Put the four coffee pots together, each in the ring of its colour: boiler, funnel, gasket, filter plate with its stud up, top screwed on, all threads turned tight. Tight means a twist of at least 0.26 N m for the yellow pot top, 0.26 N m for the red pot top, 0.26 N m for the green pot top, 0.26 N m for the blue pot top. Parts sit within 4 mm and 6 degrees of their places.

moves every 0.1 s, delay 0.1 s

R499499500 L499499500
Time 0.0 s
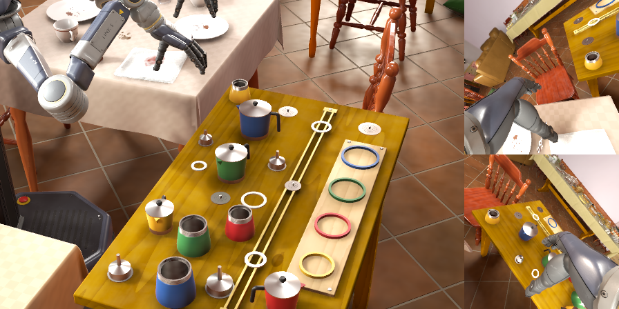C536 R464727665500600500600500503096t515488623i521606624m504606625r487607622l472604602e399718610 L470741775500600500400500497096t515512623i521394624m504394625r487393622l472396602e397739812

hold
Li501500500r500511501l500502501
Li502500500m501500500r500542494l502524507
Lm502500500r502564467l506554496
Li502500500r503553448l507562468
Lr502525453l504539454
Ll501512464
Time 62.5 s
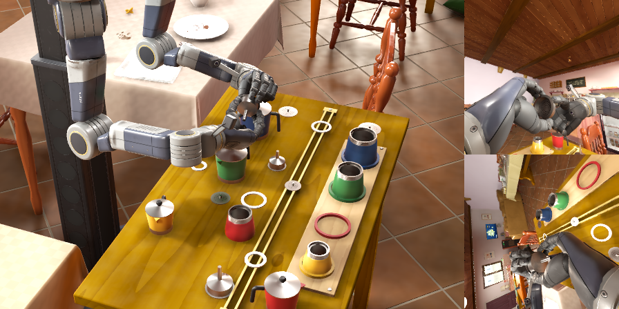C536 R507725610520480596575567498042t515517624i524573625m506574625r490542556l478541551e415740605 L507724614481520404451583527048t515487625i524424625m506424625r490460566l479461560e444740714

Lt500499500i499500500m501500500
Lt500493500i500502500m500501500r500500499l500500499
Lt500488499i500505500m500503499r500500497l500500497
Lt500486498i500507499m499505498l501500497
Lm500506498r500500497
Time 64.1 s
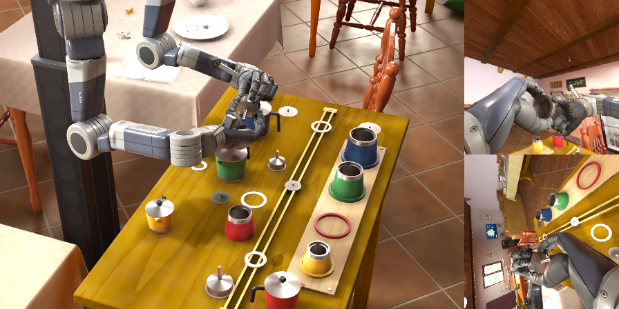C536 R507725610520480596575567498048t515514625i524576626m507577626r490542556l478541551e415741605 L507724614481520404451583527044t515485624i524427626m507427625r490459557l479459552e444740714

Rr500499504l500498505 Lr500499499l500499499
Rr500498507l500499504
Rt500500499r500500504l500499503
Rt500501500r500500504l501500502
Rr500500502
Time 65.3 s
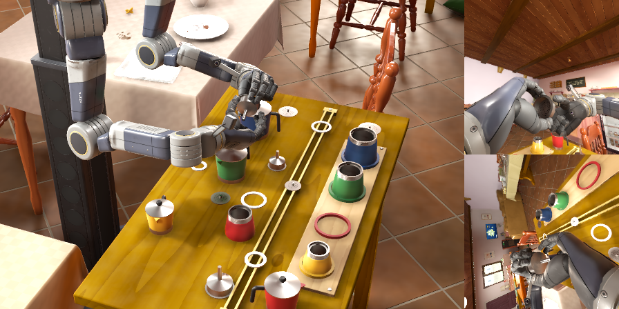C536 R507725610520480596575567498055t515512625i524582626m507582625r490541566l478539559e415740605 L508724615481520404451583527044t515485624i524427626m507427625r490458556l478458551e444740714

R496502488 L511498519502500500500
R496503485 L520502513510497501500
R496505482 L529507504519494502500
R495508478 L534511497523493502500
R495509476 L535512494524492501500
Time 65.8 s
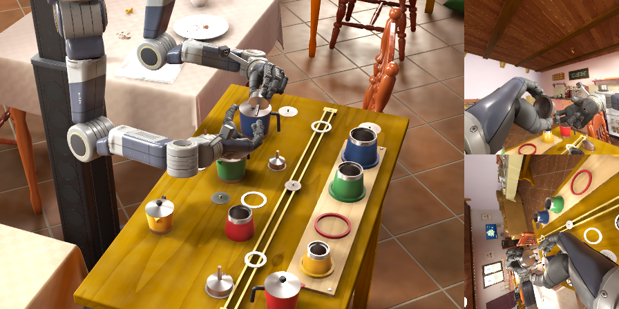C536 R505727602520480596575567498055t515512625i524582626m507582625r490540566l478539559e415740601 L517725621484534407448577537044t515485624i524427626m507427625r490458556l478458551e446741713

R495510476 L535512491524492501500
R494511475499501501500t500495500i500504500m500504501 L534512489524492501500e547496505
R493510475492504506500t500492500i500508500m500507501 L534513489524492501500t502487499r500499500
R493509476485507512500m500507500 L535514489524491501500
R493508477482509515500 L534514488524492501500
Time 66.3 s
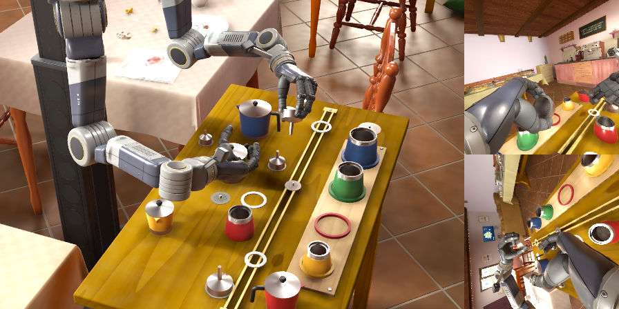C536 R502733588523485596572569493062t515508625i524585626m507586626r490540566l478539559e416739595 L537734617495571430440554559044t516485625i524427626m507427625r490458556l478458551e469739715

R493508477481510516500 L534514488524492502500
R494508477481510516500 L534515488524491502500
R494508477481510516500e498496487 L534515488525491501500
R494508478482510516500 L534516488525492501500
R494509478482510516500 L533518488523492501500
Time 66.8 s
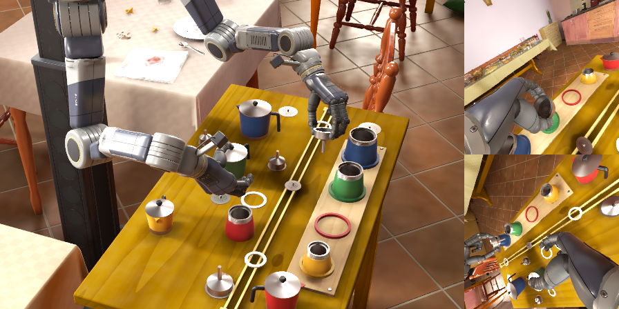C536 R500740575538527588545578456071t515504625i524590626m507590625r490540566l478539559e415737590 L556743611500595468429522567044t516485625i524427626m507427625r490457556l478458551e496728705

R495509478482509516500 L529520489519493500500
R495508479481509516500 L524522492515495500500
R495509479481509516500 L514523497509497500500
R495509479481510516500 L505522500
R496509480481510516500 L499517502
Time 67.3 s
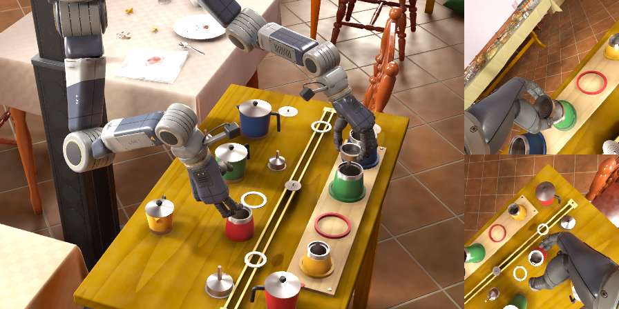C536 R497747561538566565511566426071t515504625i524590626m507590625r490540566l478539559e417735584 L571754607500600500422500562044t516485625i524427626m507427625r490457556l478458551e508713689

R496509480481510516500e507492484 L498511502
R496510479482509516500
R496511479482509516500 L499501501
R497511479481510516500
R497511479481510515500
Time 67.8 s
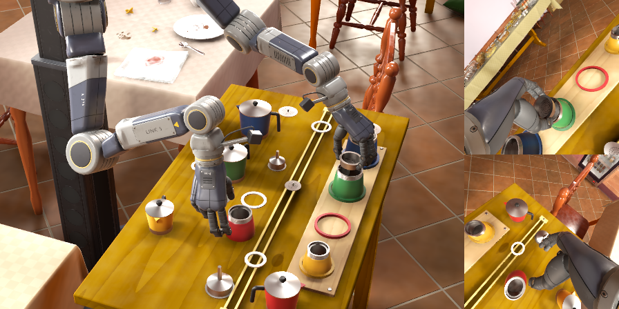C536 R495753548522592531480536409071t515504625i524590626m507590625r490540566l478539559e421731577 L571760607500600500422500562044t516485625i524427626m507427625r490457556l478458551e507714689

R497511480482509515500
R497511480484508514500
R497511479490505508500e508492491 Lt500487498m500506499
R496511480e500495493
R495510482
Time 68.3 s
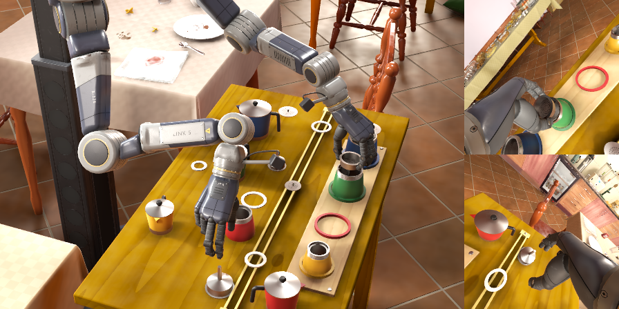C536 R493760535500600501462501408071t515504625i524590626m507590625r490540566l478539559e427727572 L571760607500600500422500562044t516485625i524427626m507427625r490457556l478458551e507714689

R495509485500500500500 L499499501
R497508489
R499508494
R499506498
R499504500
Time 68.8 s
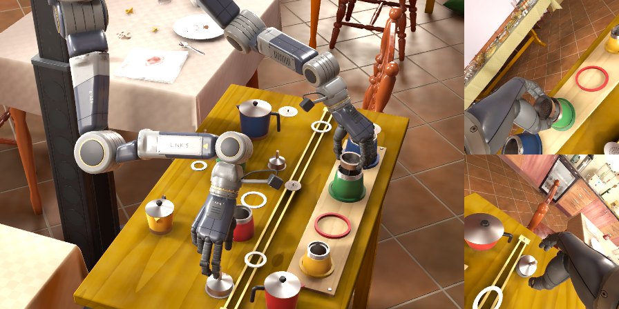C536 R491766527500600501461501408071t515504625i524590626m507590625r490540566l478539559e426727571 L571760607500600500422500562043t516485624i524427626m507427625r490457556l478458551e507714689

R499502501
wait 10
L499499502
hold
hold
hold
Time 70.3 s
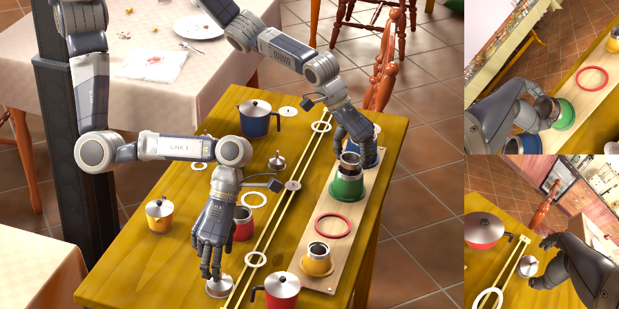C536 R491767526500600501461501408071t515504625i524590626m507590625r490540566l478539559e425727571 L571760607500600500422500562043t516485624i524427626m507427625r490457556l478458551e507714689

L499501501503500500500
L498504501505501500500
L498505501505501500500
L498506502t500490499i499506499m500505499
L499503502501500500500t500497500i500502500m500502500
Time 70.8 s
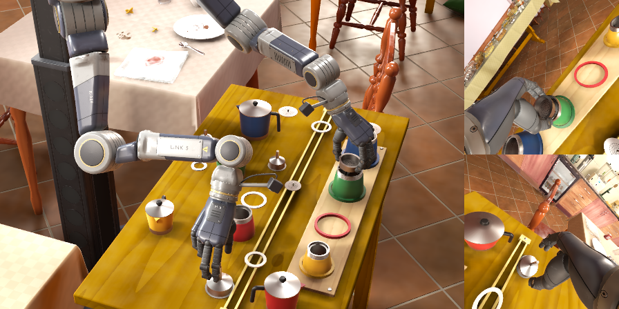C536 R491767526500600501461501408071t515504625i524590626m507590625r490540566l478539559e425727571 L570762607500600506422496563043t516485624i524427626m507427626r490457556l478458551e507712687

Lt500501500i500499500m500499500
Lt500502500i500498500m500498500
Lt500503500i500497500m500496500
Lt500504500i500496500m500496500
Lt500511500i500486500m500487500r500501502l501502502
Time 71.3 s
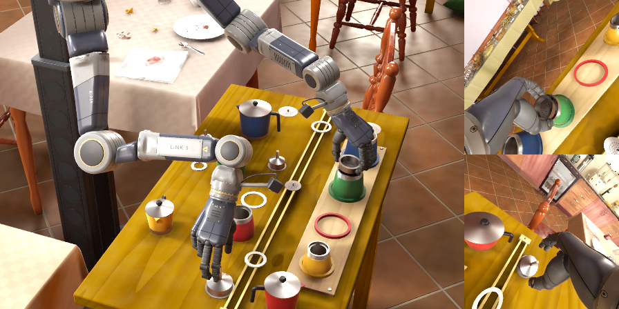C536 R491767526500600501461501408071t515504625i524590626m507590625r490540566l478539559e425727571 L570763607500600507422496563050t516488625i524424626m507423626r490457556l478458551e507712687

Lm500487500r500502506l500501503
Lt500505500r500501504l501502506
Lr500501503l500501505
L499498501r500500502l500501502
L499491502498500500500t499499500l500500502
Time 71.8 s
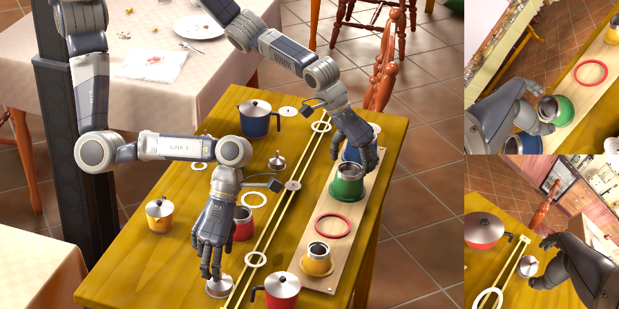C536 R491767526500600501461501408071t515504625i524590626m507590625r490540566l478539559e425727571 L570763607500600507422496563072t516497625i524410626m507410626r490459561l478461557e507712687

L499482502496500500500r500500502
L499481503495500500500r500500502
L499484502496500500500r500500502l501500502
L500490502r500500502
hold
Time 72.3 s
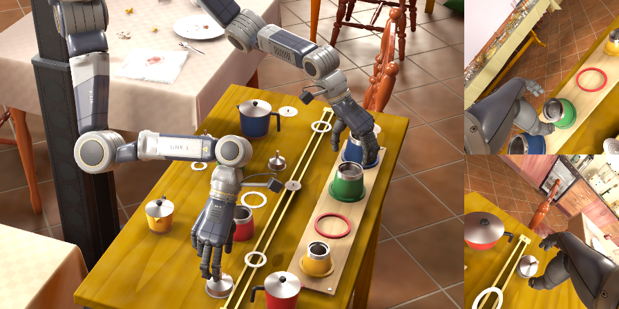C536 R491767526500600501461501408071t515504625i524590626m507590625r490540566l478539559e425727571 L570755608500600501422500563071t515496625i524410626m507410626r490459564l479461559e507714690

L499499501499500500500r500501501
Lr500501501
L499499501
hold
R499500501
R499507501
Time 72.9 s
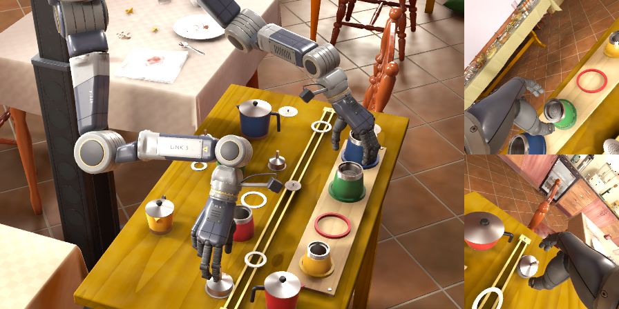C536 R491767526500600501461501408071t515504625i524590626m507590625r490540566l478539559e425727571 L570755607500600500422500563071t515496625i524410626m507410626r490460566l479461560e507714690

R498514500
R498518500499500500500
R498519500
R499519501
R499518501
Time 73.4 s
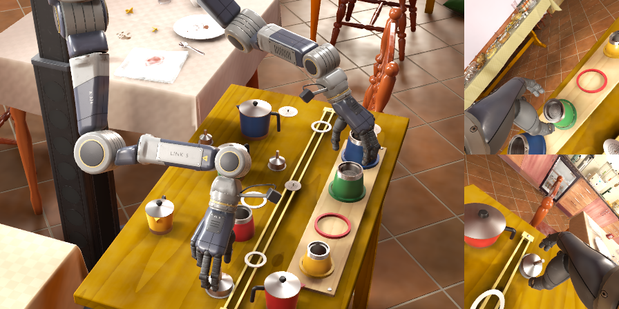C536 R490775526500600500461500408071t515504625i524590626m507590625r490540566l478539559e425729573 L570755607500600500422500563071t515496625i524410626m507410626r490460566l479461560e507714690

R499514502
R500510502
hold
R499500501
hold
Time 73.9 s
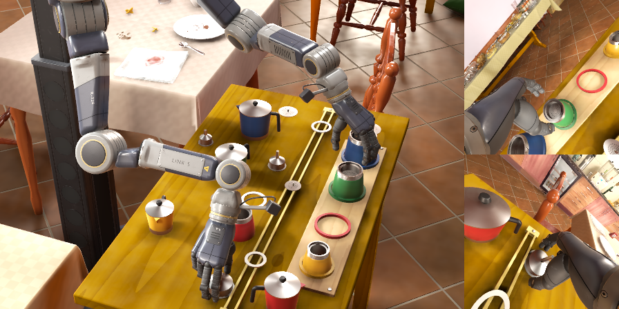C536 R491782526500600500461500408071t515504625i524590626m507590625r490540566l478539559e425730575 L570755607500600500422500563071t515496625i524410626m507410626r490460566l479461560e507714690

R499499501t500504500i500496500m500495500
hold
Ri500496500m500495500
Rt500503500i500496500m500495500
Rt500503500i500496500m500495500
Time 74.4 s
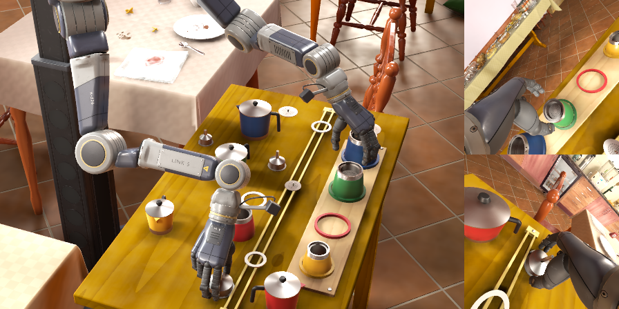C536 R490782526500600500461500408063t515508625i524586626m507585625r490540566l478539559e425730575 L570755607500600500422500563071t515496625i524410626m507410626r490460566l479461560e507714690

Rt500503500i500496500m500495500
Rt500504500i500495500m500495500
Ri500495500m500495500
Rt500504500i500495500m500495500
Rt500499500i500495500m500501500
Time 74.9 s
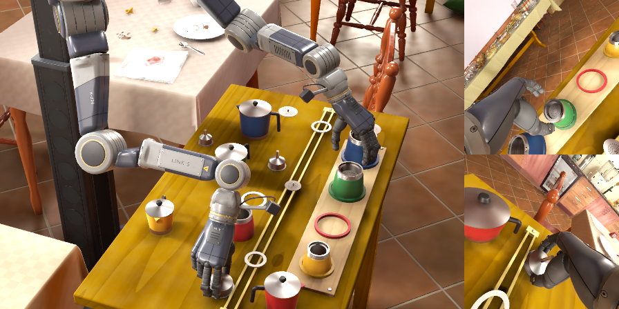C536 R490782526500600500461500408053t515511625i524579626m507579625r490540566l478539559e425730575 L570755607500600500422500563071t515496625i524410626m507410626r490460566l479461560e507714690

Rt500504500i499498500m500499500
Rt501510499i499497499m500496499r500500498l501500498
Rt501517498i499495499m500493498r500500497
Ri499494499l501500497
Rt501515498i499491499m500491498r500500497
Rr500500497l501500498
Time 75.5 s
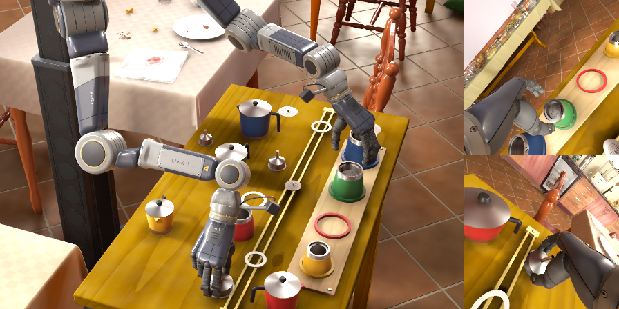C536 R490782526500600500461500408050t515513624i524578625m506578625r490540563l479540557e425730575 L570755607500600500422500563071t515496625i524410626m507410626r490460566l479461560e507714690

Rt500515498l500500498
Rr500500497l500500498
hold
Rr500501497l500501498
R499498501 L498499502t500502500i500498500m500499500
R500492501e501497494 L494497504495502500500
R500484503r500501498l500501498 L488493508489504500500e492517522
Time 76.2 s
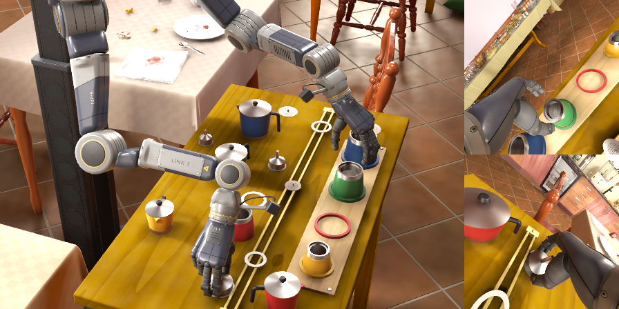C536 R490782526500600500461500408050t515512624i524577625m507577625r490541558l479541553e425730575 L570754607500600499422501563073t515497625i524409626m507409626r490460566l479461560e507714690

R501478512504498496500 L481489513482505499500e483526533
R502475523509495492500 L474486516477507499500
R503474531514493489500r499501499 L468483519475508499500
R504474535517491486500 L465480520475508499500
R505475537518490484500 L463479519475508499500
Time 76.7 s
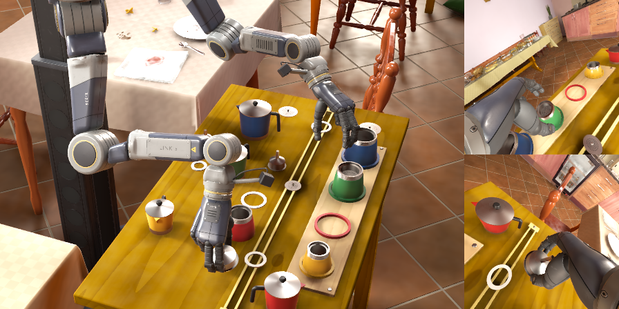C536 R493769537513598516470519407050t515512624i524577625m507577625r490542556l478541551e421731576 L557747614500593462430527567074t515498625i524409626m507409626r490460566l479461560e494728707

R505476538518490484500 L463480519475508499500
R506476538518490485500e492505510 L463481519475508499500
R506476538518490485500e494504509 L464481519475508499500
R506477538519491484500e495505511 L464481519475509499500
R506478539519491484500 L463482518475509499500
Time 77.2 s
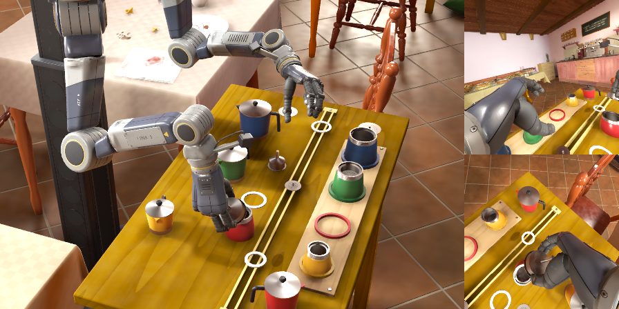C536 R497756559533580551498554416050t515512624i524577625m507577625r490542556l478541551e416735584 L537735622494566425441558556074t515498625i524409626m507409626r490460566l479461560e467739715

R506477538518490484500 L463482517475509499500
R507477539518490484500 L463482516475509499500
R508478539519490485500 L463483513476508499500
R508479539519490485500 L464485508479507499500
R507479539518490484500 L471491497487505499500
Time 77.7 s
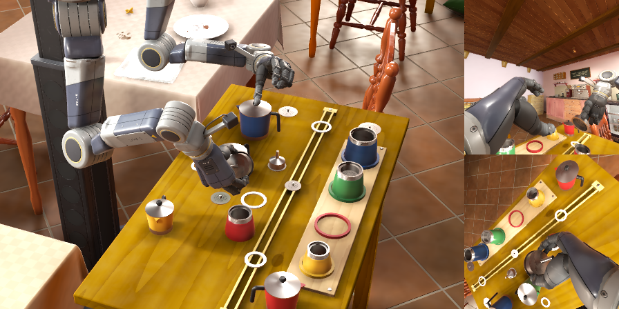C536 R501743581540545580531575442050t515512624i524577625m507577625r490542556l478541551e414738592 L517724630483527405449580532074t515498625i524409626m507409626r490460566l479461560e445740712

R507478539518491484500 L480497487
R508478540519491484500 L488500485
R508479539519490484500 L494502489
R508483534518490484500 L498502494
R506486528517491485500
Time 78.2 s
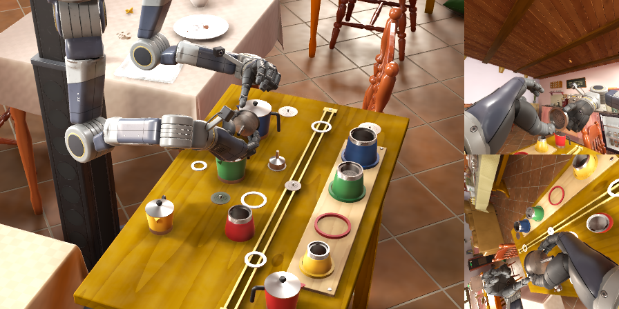C536 R505730602531504595562575477050t515512624i524577625m507577625r490542556l478541551e414740601 L510722624480520404450582528074t515498625i524409626m507409626r490460566l479461560e440740712

R504490520515493488500
R502494513511495491500
R501497506505497495500
hold
R499499501500500500500
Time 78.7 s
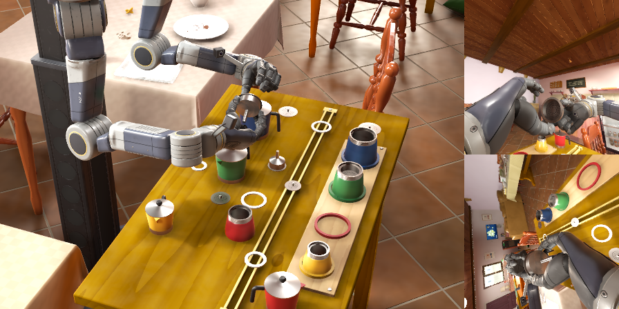C536 R507725610520480596575566498050t514512624i524577625m507577625r490542556l478541551e414740604 L510722624480520404450582528074t515498625i524409626m507409626r490460566l479461560e440740712

hold
hold
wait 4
L497500493
L495500486
L495501483
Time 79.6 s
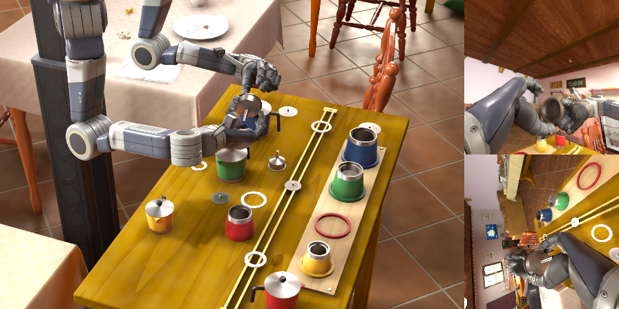C536 R507725610520480596575566498050t514512624i524577625m507577625r490542556l478541551e414740604 L510722623480520404450582528074t515498625i524409626m507409626r490460566l479461560e441740712

L496502484
Rt502516498i500493499m499492498r500501499 L496502486
L496502489
L497501494
hold
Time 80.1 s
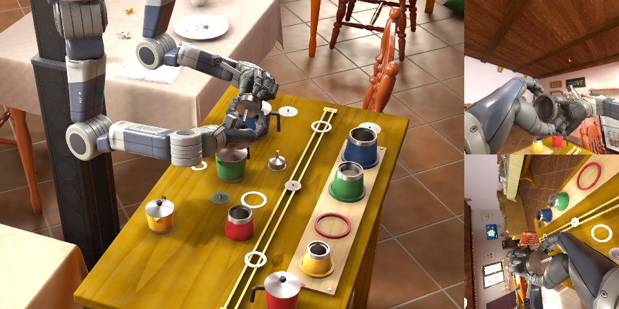C536 R507725610520480596575566498050t515512624i524577625m506577625r490543556l478541551e414740604 L508723614480520404450582528074t515498625i524409626m507409626r490460566l479461560e444740713

hold
Lt500497500i500503500m500504500
Lt500496500i500504500
Lm500505500
Lt500496500i500504500m500505500
Lt500496500i500504500m500505500
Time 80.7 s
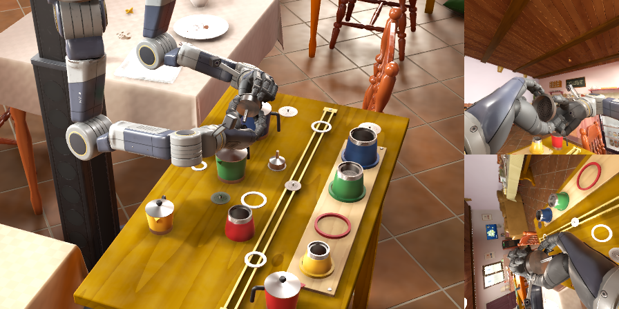C536 R507725610520480596575566498050t515513624i524577625m506577625r490543556l478541551e414740604 L507724614480520404450582528067t515495625i524412626m507413626r490460566l479461560e444740713

Lt500496500i500504500m500505500
Lt500496500i500504500m500506500
Lt500496500i500504500m500506500
Lt500501500i500505500m500506500
Li500505500m500501499
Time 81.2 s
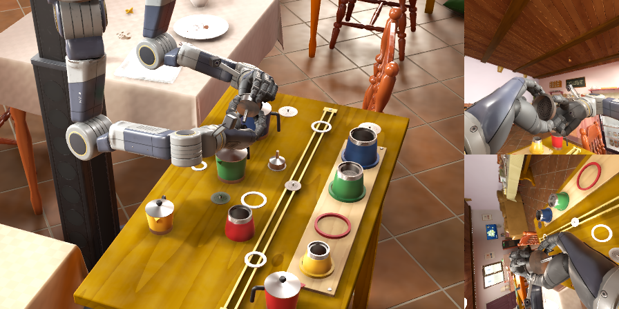C536 R507725610520480596575566498050t515513624i524577625m506577625r490543556l478541551e414740604 L507724614480520404450582528056t515490625i524418626m507421626r490460566l479461560e444740713

Rt500515498i499492499 Li500505500
Li500505500
Lt500499500i500501500m500501500
Lt500493500i499502500m499504500r500500499l500500499
Lt501488499i499504499m499506499r500500497l500500497
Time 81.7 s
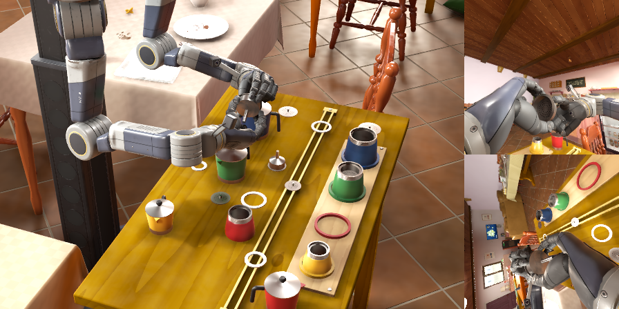C536 R507725610520480596575566498050t514513624i524577625m506577625r490543556l478541551e414740604 L507724614480520404450582528055t515492625i524423626m507421625r490460566l479461560e444740713

Lt501487499i499506499m500506499
Li499507499m500506498r500500497
R499500500 Lt500488499i499509499m500508498r500500497l501499498
Ll501499498
Lr500500497l501499498
Lr500500497l500500498
Rt501512499i499494499m500494499
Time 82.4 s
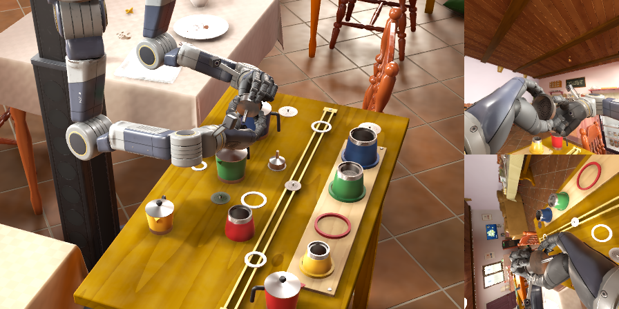C536 R507725610520480596575566498050t515513624i524577625m506577625r490543556l478541551e414740604 L507724613480520404450582528051t515489624i524424626m506423625r490460561l479460555e444740713

Rt500504500i500498500m500498500 Lr500499497l500500498
Rt500499500i500501500m500501500
Rt500498500i500502500m500502500
Rt500497500i500503500m500503500 Li500507499r499499499l500499498
Rt500496500i500504500m500504500
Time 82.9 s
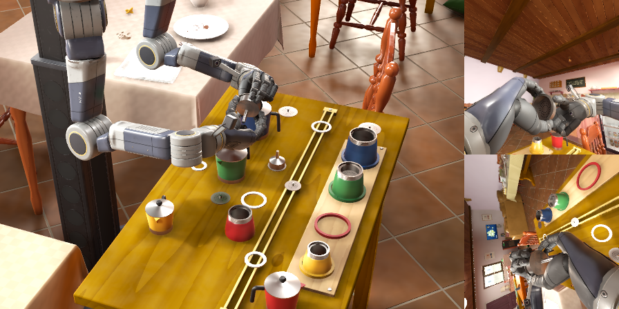C536 R507725610520480596575566498054t514511624i524580625m506579626r490543556l478541551e414740604 L507724614480520404450582528051t515489624i524424626m506423625r491459557l479460552e444740713

Ri500506500m500506500r500498504l500500503
Rt500498500r500499503l500499503 Li499507499r500498499
Rt501500500m501503500r500498507l501498506
Rr500499504
Rl500500503
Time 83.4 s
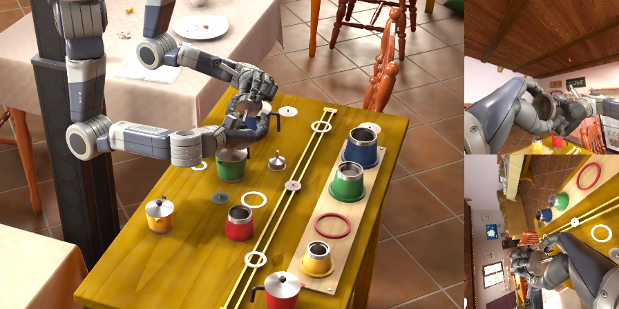C536 R507725610520480596575566498063t515507624i524586625m506585626r490541561l478540556e414740604 L507724614480520404450582528051t515489624i524424625m506423625r490457556l478459551e444740713

Rr500500502l500500502
Rr500500502
Rr500500502
Rr500500502l501500501
Rr500500502 L500499502
R499500498 L501498508
R498501495 L504497516
R497501491 L511497523502500500500
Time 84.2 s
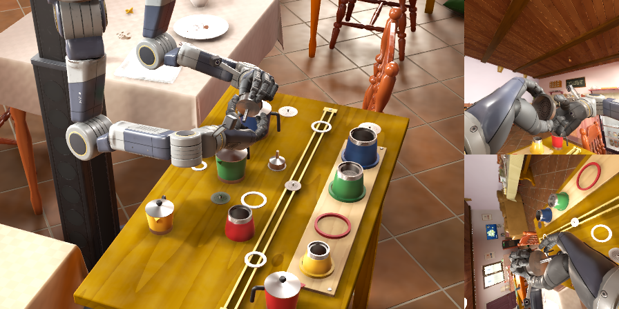C536 R507725610520480596575566498063t515508624i524586625m507585626r490540566l479540559e414740604 L508723615480520404450582528051t515489624i524424625m506423625r490457556l478459551e444740713

R496502488t500496500i500504500m500504500 L519499526506499500500
R496504485498499499500m500505500 L530503524514497499500
R497506482495498498500e501497482 L539507519522495499500
R498509480487495496500 L544509515526494500500
R498512480480492495500 L545511512526494500500
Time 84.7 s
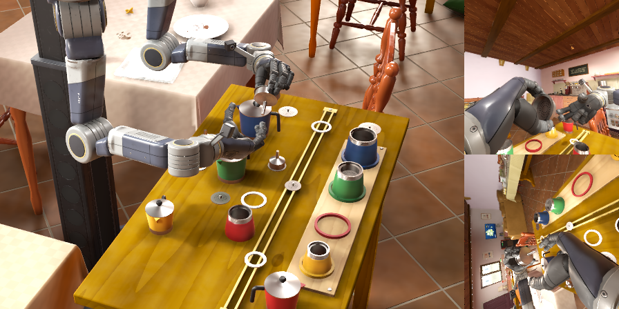C536 R506727602519483597576565497070t515504624i524589625m507590626r490540566l479540559e415740599 L521725627484539409449576541051t515489624i524424625m506423625r490457556l478459551e449741713

R498514481476491494500 L545511510526494499500
R498515482476491493500 L544512509526494499500e552491512
R498515483476491493500 L544512509526494500500
R498515483476491494500 L545512510527493500500
R498516484476491494500 L544512508527493499500
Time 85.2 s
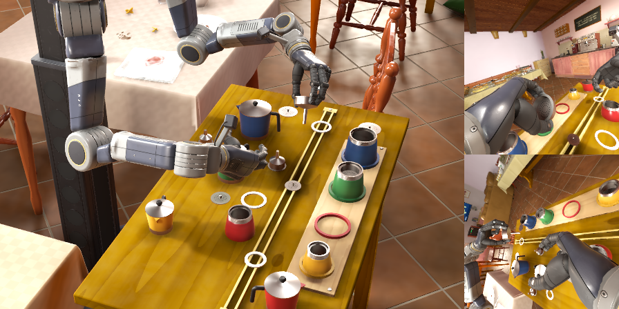C536 R504737591503523597584552485071t515504624i524589625m507590626r490540566l479540559e417736586 L547734633493578438444549567051t515489624i524424625m506423625r490457556l478459551e475737718

R498517484476491493500 L544513508526494499500
R498517484476491493500 L544514508526494499500
R498517485476491493500e496497493 L544515508525494499500
R498518486476492493500 L542519507523495499500
R498518487476492494500 L537523507519496499500
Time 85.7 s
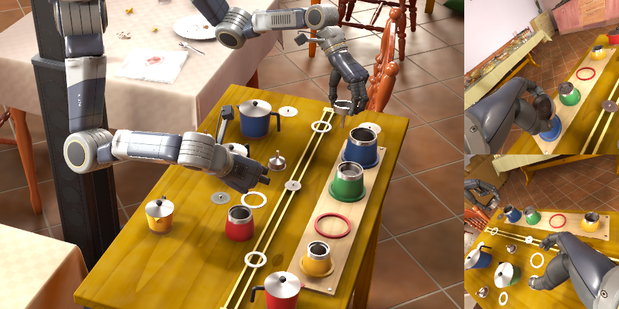C536 R503748581493564577592533481071t515504624i524589625m507590626r490540566l479540559e417733580 L572742639498598482436513575051t515489624i524424625m506423625r490457556l478459551e502723716

R498517488476491494500 L524527505511497499500
R498516489475491493500 L512528504
R497514492476491493500 L503524502500500499500
R497512495476491493500 L499516501
R497511497476491494500 L498508501
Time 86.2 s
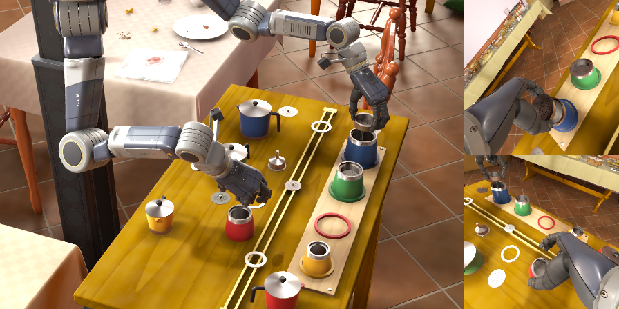C536 R503759573493592539598513486071t515504624i524589625m507590626r490540566l479540559e414735584 L584756642499600500432500574051t515489624i524424625m506423625r490457556l478459551e509717711

R498510500477491494500
R499507502481493495500
R499504502486495496500e495504519
R499502502e496502509
R499501501498499499500
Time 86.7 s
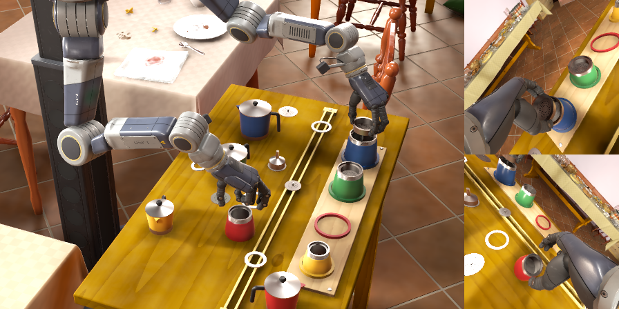C536 R502764571500600502600500498071t515504624i524589625m507590626r490540566l479540559e410739597 L584758642500600500432500574051t515489624i524424625m506423625r490457556l478459551e508717711

R499500500
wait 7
L499499500
hold
hold
L499499500
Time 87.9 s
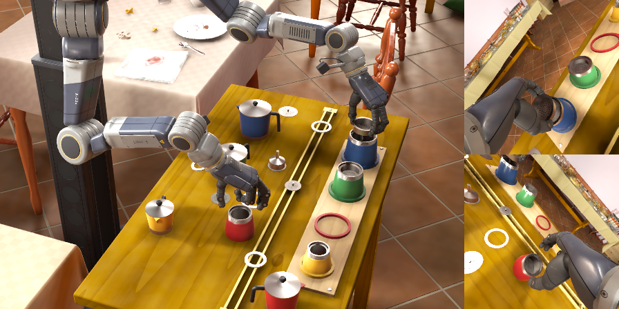C536 R503764571501600500600499499071t515504624i524589625m507590626r490540566l479540559e410739598 L584758641500600500432500574051t515489624i524424625m506423625r490457556l478459551e508717711

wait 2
L498501501503500501500
L497503501505500501500
L498504500504500501500
L498505500502500501500t500490499i499505499m500505499
L498503501t500497500i500502500m500502500
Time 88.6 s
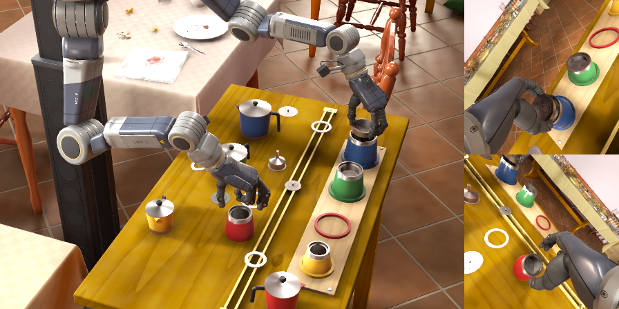C536 R503764571501600500600499499071t515504624i524589625m507590626r490540566l479540559e410739598 L583760642498600505433495574051t515489624i524424625m506423625r490457556l478459551e509716709

Lt500501500i500499500m500499500
Lt500502500i500498500m500498500
Lt500503500i500497500m500497500
Lt500504500i500496500m500496500
Lt500511500i500485500m500487500r500502504l500500503
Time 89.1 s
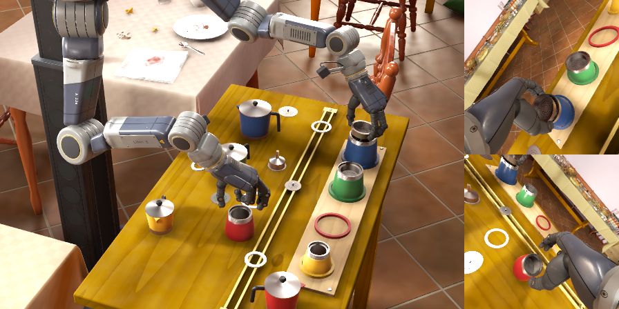C536 R502764571501600500600499499071t515504624i524589625m507590626r490540566l479540559e410739598 L583761642498600505433495574057t515492624i524421626m506420625r490457556l478459551e509716709

Lt500510500i500486500m500487500r500501504l500501503
Lt500505500r500502507l501502506
Ll500501504
L499498500r500500504l500500503
L499491501499500499500r500500502l500500502
